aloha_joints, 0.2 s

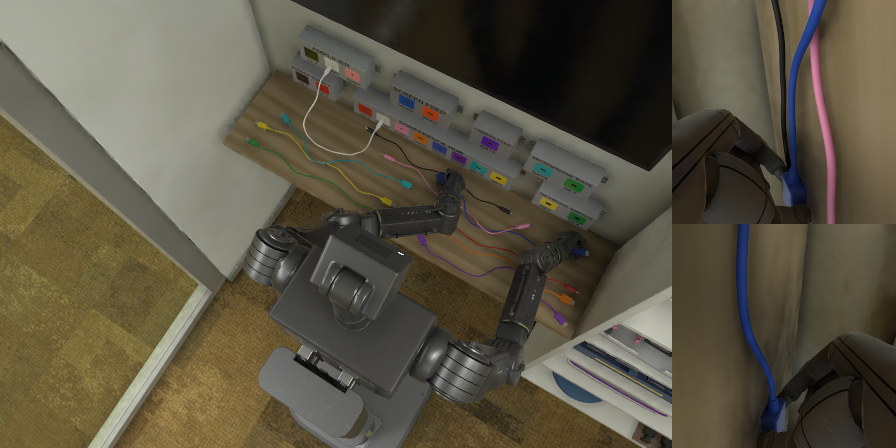R joints 17 18 -17 69 -31 -41 3, 595 -354 870, 22 -73 -65, 96 28 1, 9, tips 12 24 104, 12 56 106, 5 37 62, -9 33 55, -18 32 50. L joints 34 -1 -60 53 -33 -64 30, 594 62 871, 32 70 -64, -91 41 -1, 10, tips 13 -25 104, 12 -59 106, 5 -36 62, -8 -34 55, -18 -33 50. Torso joints 879. Base. Camera -108 -159 2504, 25 24 -94, 54 -84 -7
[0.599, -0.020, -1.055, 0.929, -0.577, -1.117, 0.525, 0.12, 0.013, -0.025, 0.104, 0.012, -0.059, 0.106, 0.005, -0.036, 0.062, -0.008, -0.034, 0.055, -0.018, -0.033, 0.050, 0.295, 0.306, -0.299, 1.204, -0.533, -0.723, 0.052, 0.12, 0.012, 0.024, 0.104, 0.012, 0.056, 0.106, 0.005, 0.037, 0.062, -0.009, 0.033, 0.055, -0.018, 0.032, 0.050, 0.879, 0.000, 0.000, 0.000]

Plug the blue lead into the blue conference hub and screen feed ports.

[0.598, -0.015, -1.053, 0.932, -0.566, -1.118, 0.516, 0.00, 0.013, -0.027, 0.104, 0.013, -0.050, 0.105, 0.005, -0.036, 0.062, -0.008, -0.033, 0.055, -0.018, -0.033, 0.050, 0.294, 0.309, -0.299, 1.208, -0.523, -0.729, 0.045, 0.00, 0.013, 0.028, 0.103, 0.014, 0.047, 0.104, 0.005, 0.036, 0.062, -0.009, 0.034, 0.055, -0.017, 0.032, 0.050, 0.878, 0.000, 0.000, 0.000]
